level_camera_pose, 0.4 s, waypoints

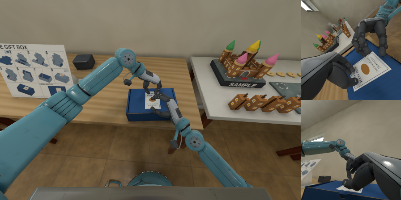R 15 380 281, -81 31 50, 10 -77 63, 30, tips 15 24 124, 21 70 125, 4 70 125. L 8 404 375, 0 100 1, -99 0 -14, 20, tips 14 -29 124, 21 -64 125, 4 -65 125. Base. Head 0 52. Camera 1302, 0 78 62, 100 0 0
R504595320419531550510423563030t500500500i500500500m500500500 L502601344500600501401500486020t500500500i500500500m500500500 B500500500 E500500

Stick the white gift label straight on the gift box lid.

R516592317419531550510423564030m500499500 L502599343498600500401498485022t500502499i500496500m498496501
